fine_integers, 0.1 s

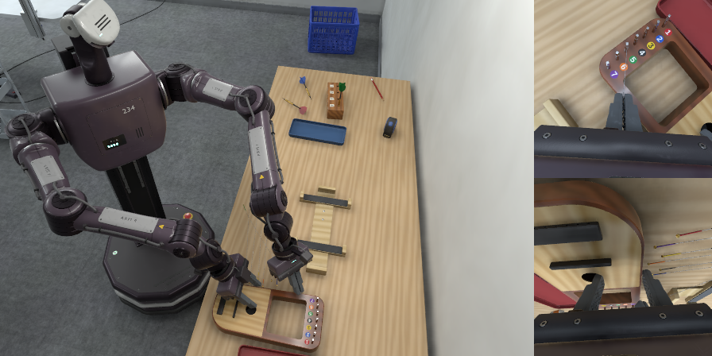R 682 107 837, 41 40 -82, -71 70 -2, 54. L 741 215 848, 49 1 -87, 3 -100 1, 1. Camera 1104 -138 1879, -55 37 -75, 56 83 1
68165,10688,83729,-9926,23502,2964,5394,74127,21471,84787,30381,481,7967,149

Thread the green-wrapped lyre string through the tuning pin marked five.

68078,10801,83239,-9958,23590,3051,4410,74540,21584,84779,30382,484,7956,405
